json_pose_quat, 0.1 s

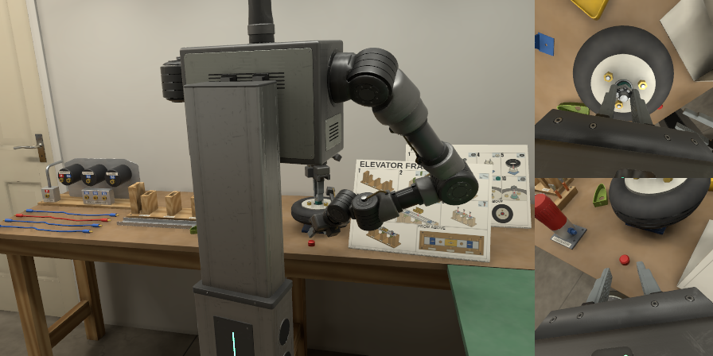R 331 -32 866, 51 56 -66, 74 -67 0, 44. L 522 35 922, 0 0 -100, -76 -65 0, 25. Base. Camera -989 -514 1444, 86 43 -27, 43 -90 -5
{"right": {"position": [0.331, -0.032, 0.866], "rotation": [0.168, -0.833, -0.367, -0.378], "gripper": 0.044}, "left": {"position": [0.522, 0.035, 0.922], "rotation": [0.001, 0.910, -0.416, -0.001], "gripper": 0.025}, "base": [0.000, 0.000, 0.000]}

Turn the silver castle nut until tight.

{"left": {"position": [0.522, 0.036, 0.922], "rotation": [0.000, 0.782, -0.623, -0.001], "gripper": 0.020}}
